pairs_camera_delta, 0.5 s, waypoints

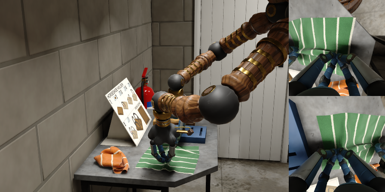R 142 216 1647, -4 100 0, -86 -3 -51, 5, tips 0 -12 180, 11 -1 182, -2 13 182, -13 2 181. L 92 266 1463, 9 87 49, 52 38 -77, 0, tips 0 8 179, 12 -2 182, -2 -9 181, -14 0 179. Base. Camera 682, -3 -97 -26

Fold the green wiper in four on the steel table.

R: position x=+0 y=+0 z=+1 grip=-5 thumb thumb_x=+0 thumb_y=+6 thumb_z=-3 index index_x=-12 index_y=+1 index_z=-7 middle middle_x=+2 middle_y=-12 middle_z=-6 ring ring_x=+10 ring_y=-3 ring_z=-5 | L: position x=+0 y=-1 z=+4 grip=+29 thumb thumb_x=+0 thumb_y=+23 thumb_z=+1 index index_x=+19 index_y=+2 index_z=-1 middle middle_x=+0 middle_y=-20 middle_z=+0 ring ring_x=-20 ring_y=+2 ring_z=+0 | base forward=+0 left=+0 turn_left=+0.0
